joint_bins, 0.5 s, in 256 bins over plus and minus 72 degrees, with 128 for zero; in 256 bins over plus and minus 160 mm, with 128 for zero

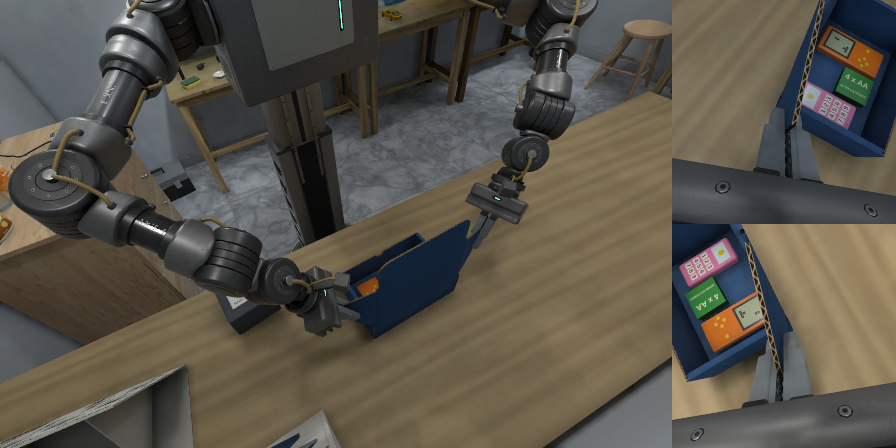R joints 74 41 -102 90 -35 3 63, 569 -187 155, 19 54 -82, 95 -32 1, 2. L joints 72 38 -106 90 -25 3 65, 568 134 151, 21 -63 -75, -95 -30 -1, 2. Torso joints 874. Base. Camera 834 -292 762, -61 24 -76, 48 87 -11

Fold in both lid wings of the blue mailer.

119 127 134 158 127 63 192 0 116 125 134 159 132 51 179 0 127 128 128 128
